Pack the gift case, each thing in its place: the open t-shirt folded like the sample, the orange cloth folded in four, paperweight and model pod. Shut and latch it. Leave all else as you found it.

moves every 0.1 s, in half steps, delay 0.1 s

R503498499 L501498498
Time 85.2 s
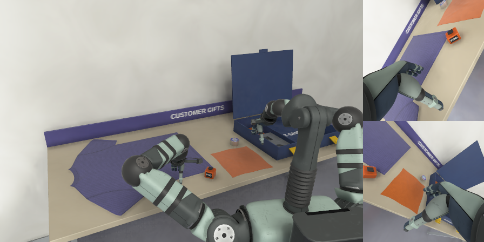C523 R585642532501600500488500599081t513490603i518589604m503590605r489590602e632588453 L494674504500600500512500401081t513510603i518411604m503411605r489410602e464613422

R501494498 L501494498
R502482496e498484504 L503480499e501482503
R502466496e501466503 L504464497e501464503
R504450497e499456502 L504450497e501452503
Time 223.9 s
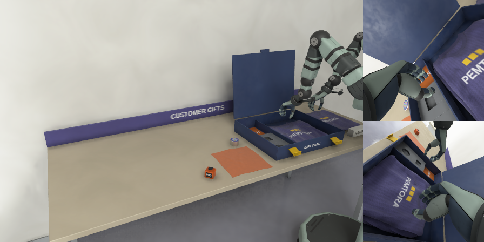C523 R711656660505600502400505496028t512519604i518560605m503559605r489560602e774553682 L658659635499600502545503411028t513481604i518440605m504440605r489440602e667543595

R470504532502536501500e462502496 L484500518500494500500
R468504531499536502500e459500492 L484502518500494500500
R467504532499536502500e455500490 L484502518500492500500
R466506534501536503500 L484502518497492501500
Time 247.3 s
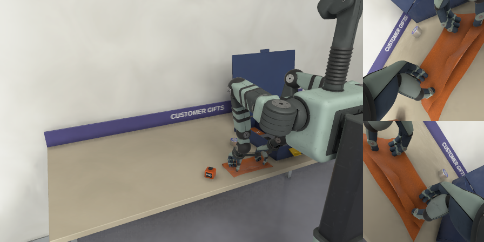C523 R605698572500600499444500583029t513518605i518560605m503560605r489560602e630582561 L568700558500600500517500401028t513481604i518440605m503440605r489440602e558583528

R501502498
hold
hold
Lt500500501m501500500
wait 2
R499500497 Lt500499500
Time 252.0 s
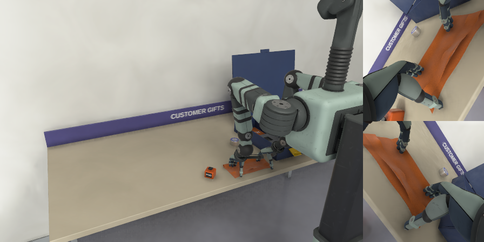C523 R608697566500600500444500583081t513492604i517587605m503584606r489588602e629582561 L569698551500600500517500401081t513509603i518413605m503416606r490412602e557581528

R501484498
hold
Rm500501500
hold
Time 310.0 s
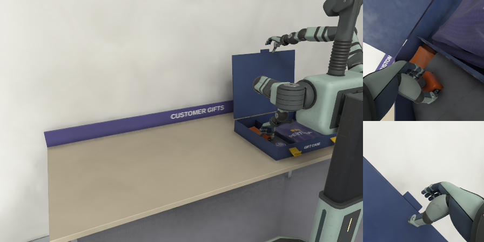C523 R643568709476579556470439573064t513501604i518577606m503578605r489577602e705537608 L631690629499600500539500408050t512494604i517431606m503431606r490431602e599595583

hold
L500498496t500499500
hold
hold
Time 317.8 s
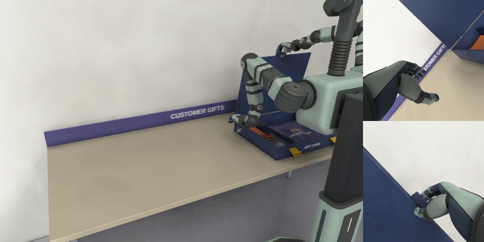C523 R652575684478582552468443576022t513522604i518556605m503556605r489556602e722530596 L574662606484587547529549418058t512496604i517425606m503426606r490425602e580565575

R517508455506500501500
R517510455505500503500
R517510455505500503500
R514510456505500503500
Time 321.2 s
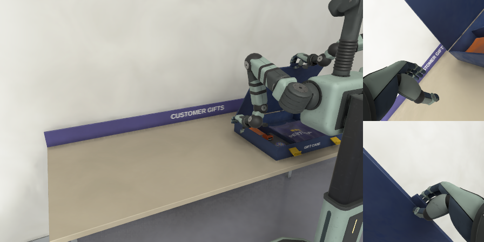C523 R664585655473573564472431567021t513522604i518556605m503556605r489556602e745538591 L579662604484587547529549418058t512496604i517425606m503426606r490425602e584565574

R478498507t500502500 B492493500
R476498508 B491492500
R476498508 B490492499
R473498508t500502500 B490491499
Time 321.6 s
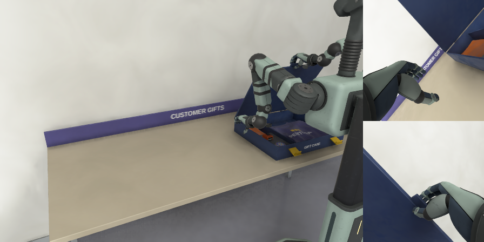C523 R664585655473573564472431567021t513522604i518556605m503556605r489556602e743535591 L583662602484587547529549418058t512496604i517425606m503426606r490425602e588565572

R473498508 B489490499
R472498510 B489490500
R472500510t500502500 B488490500
R471498512 B488489500
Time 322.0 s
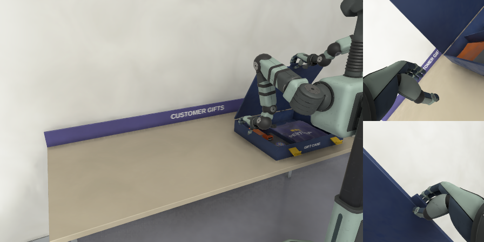C523 R664585655473572564472431567021t513522604i518556605m503556605r489556602e742533591 L589662599484587547529549418058t512496604i517425606m503426606r490425602e594565569

R468498513 B488489499
R469498511 B488489499
R468500513 B487489499
R467498512t499502500 B486488500
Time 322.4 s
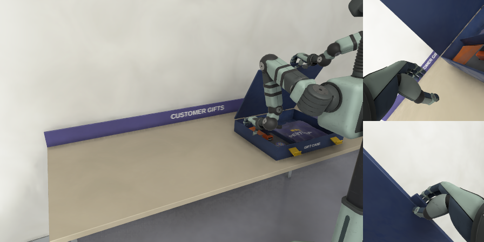C523 R664585656474573564472431567021t513523605i518556605m503556605r489556602e741532590 L595662597484587547528549418058t512496604i517425606m503426606r490425602e600565567

R467498512 B486488500
R468498513 B487488500
R468500513 B487488499
R466498514 B487488499
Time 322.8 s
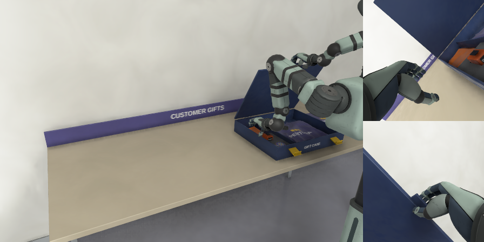C523 R664585655474572564472431567021t513523605i518556605m503556605r489556602e740532589 L602662593484587547528549418058t512496604i517425606m503426606r490425602e607565564

R468498515 B486489499
R468498513t500501499 B487489500
R468500510500498500500 B487488500
R467498512 B487488499
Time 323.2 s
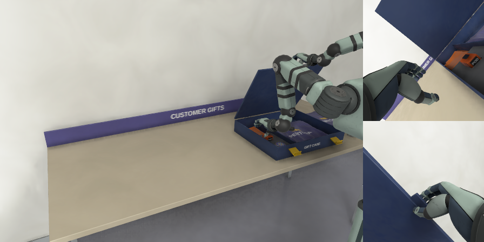C523 R664585656474573564472431567021t512523605i518556605m503556605r489556602e740533587 L609662590484587547528549418058t512496604i517425606m503426606r490425602e613565561

R468498513 B487489499
R471498512e471512512 B487489499
R469498511e473514513 B488489500
R472498510 B488490500
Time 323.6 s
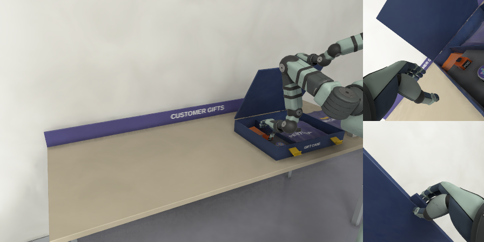C523 R664585656473573563472431567022t513522604i518556605m503556605r489556602e741534586 L616662588485587547528549418058t512496604i517425606m503426606r490425602e620565558

R472498510 B489490500
R472498510t500502500 B489490499
R475498509 B489491499
R477498509t500503500 B490491499
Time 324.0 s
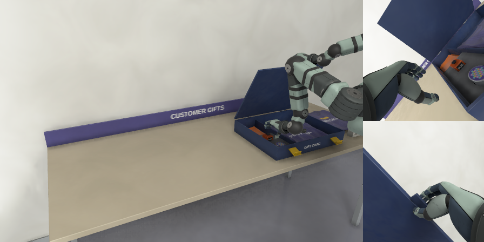C523 R664585656473573563472431567022t512522604i518556605m503556605r489556602e741536585 L621662585485587547528549418058t512496604i517425606m503426606r490425602e626565555

R478498507 B491492500
R477498509 B491492500
R479500509 B491493500
R481498506t500502499 B492493500
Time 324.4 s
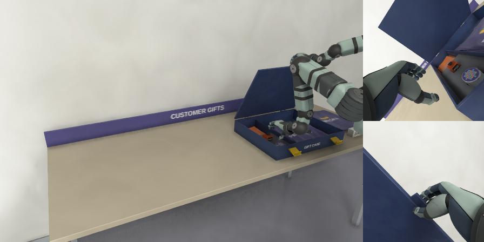C523 R664585656473573563472431567021t512523605i518556605m503556605r489556602e742538583 L626662583485587547528549418058t512496604i517425606m503426606r490425602e631565553

R487498504 B493494500
R487500504 B494495500
R488498505 B495495499
R489498503t501502500 B496496499
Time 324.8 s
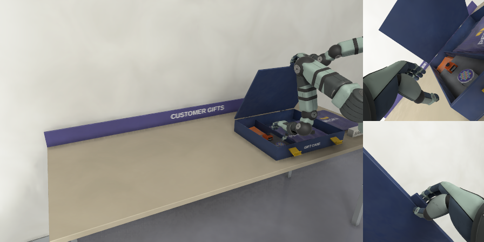C523 R664585655473573563472431567021t512523604i518556605m503556605r489556602e742539581 L630662581485587547528549418058t512496604i517425606m503426606r490425602e634565551

R492498503 B496496500
R493498501 B497497500
R496498500t500501500 B497498500
R497498501
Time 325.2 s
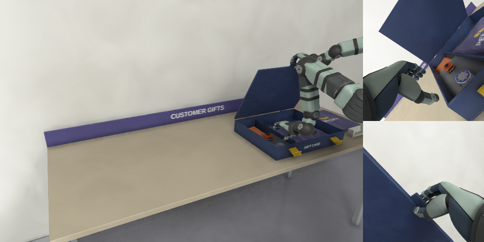C523 R664585656473573563472431567021t513523604i518556605m503556605r489556602e742540581 L632662581485587547528549418058t512496604i517425606m503426606r490425602e637565550

R498500499501500498500
B500499500
R498500499
R497498501 B499499500
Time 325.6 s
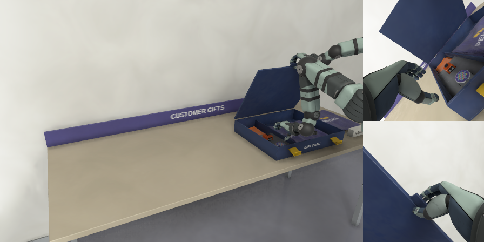C523 R664585656474573564472431567021t513522605i518556605m503556605r489556602e742540580 L632662580485587547528549418058t512496604i517425606m503426606r490425602e637565550

R497498501t500502499 B498498500
R496498500 B497497500
R493498501 B496497500
R492498503 B495497500
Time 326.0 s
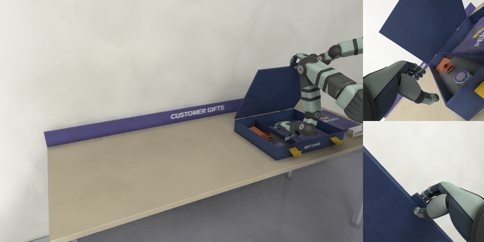C523 R664585656474573563472431567021t513523604i518556605m503556605r489556602e742540580 L633662580485587547528549418058t512496604i517425606m503426606r490425602e638565550

R490498502 B495496500
R489496503t500501500 B495495500
R488498505 B495495499
R487498507 B494495499
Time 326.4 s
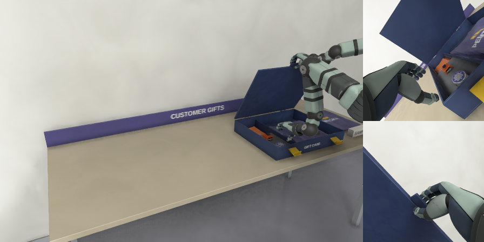C523 R664585656474573563472431567022t513522604i518556605m503556605r489556602e742542579 L635662579485587547528549418058t512496604i517425606m503426606r490425602e640565548

R486500506 B493494500
R484498505 B493494500
R484498505 B493493500
R483498507t500502500 B492493500
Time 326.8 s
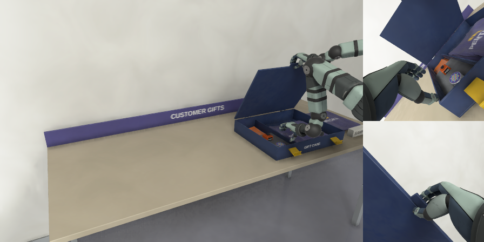C523 R664585656474573563472431567022t513522604i518556605m503556605r489556602e742543578 L639662577485587547528549418058t512496604i517425606m503426606r490425602e644565547

R482498509 B492493500
R483498507 B492493499
R481500506t500502500 B492493499
R482500509 B491493500
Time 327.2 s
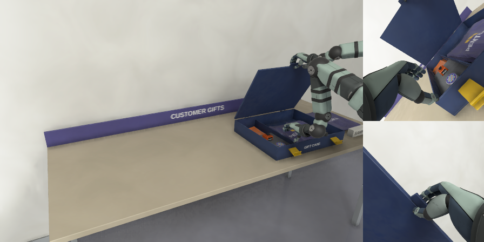C523 R664585656474573563472432567022t513522604i518556605m503556605r489556602e742546576 L643662575485587547528549418058t512496604i517425606m503426606r490425602e648565545

R482498509t500502500 B491493500
R480498508 B491492500
R480498508502498501500 B492492499
R482498509 B492493499
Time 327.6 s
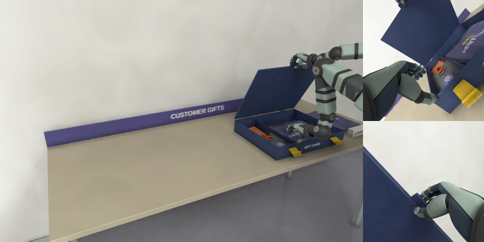C523 R664585655474573563472431567021t512523605i518556605m503556605r489556602e742549573 L647662573485587547528549418058t512496604i517425606m503426606r490425602e652565543

R484498510 B492493500
R483498507 B492493500
R484500505 B492493500
R486498506 B493494500
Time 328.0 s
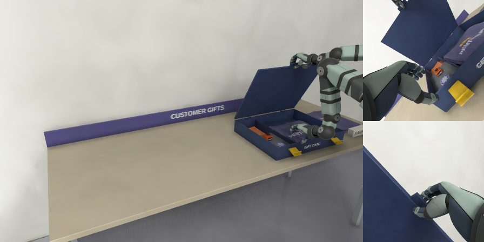C523 R664585656473573563472431567021t512523605i518556605m503556605r489556602e742553571 L651662572485587547527549418058t512496604i517425606m503426606r490425602e656565541

R486498506 B493494500
R486498506 B494494499
R487500504 B494495499
R489498503 B495495500
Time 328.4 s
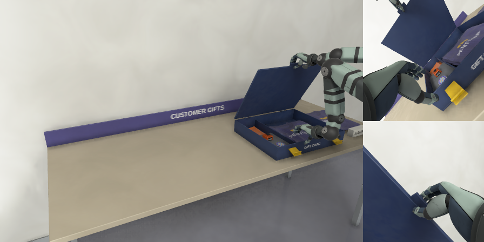C523 R664585656473573563472431567021t513523605i518556605m503556605r489556602e741557569 L655662570485587547527549417058t512496604i517425606m503426606r490425602e660565540

R492498503 B495496500
R492498503 B495496500
R495498502 B496497500
R496498500 B497497500
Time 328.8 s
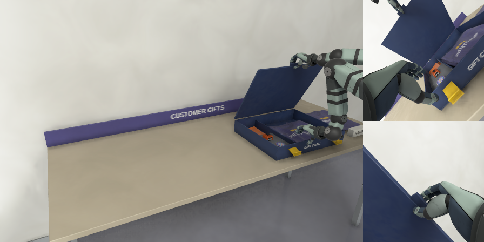C523 R664585656473573563472431567021t512523605i518556605m503556605r489556602e740561567 L657662569485587547527549417058t512496604i517425606m503426606r490425602e662565539

B498498500
R500500500t501501499 B498498500
hold
hold
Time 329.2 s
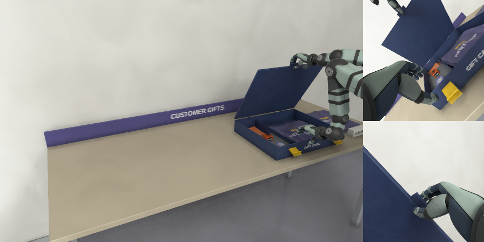C523 R664585656473573563472431567021t513523604i518556605m503556605r489556602e740563565 L659662568485587547527549417058t512496604i517425606m503426606r490425602e664565538

R504498497
Rt500502500
hold
hold
R509504487t500502500 L504500497502500501500t500497500m500502500r500502500
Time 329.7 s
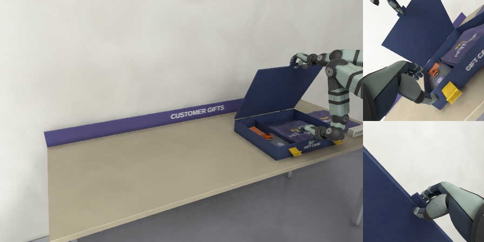C523 R664585656473573563472431567022t513522604i518556605m503556605r489556602e740563565 L659662568485587547527549417058t512496604i517425606m503426606r490425602e664565538

R513510475502500501500 L505504498t500494500i500504500m500505500r500505500
R519516465504500502500 L505508498504498502500i500507500
R521522455505500503500 L505508498508498502500t500495500i500505500m500505500r500505500
R523526451507500504500 L504510497508498502500t500495500i500504500m500505500r500505500
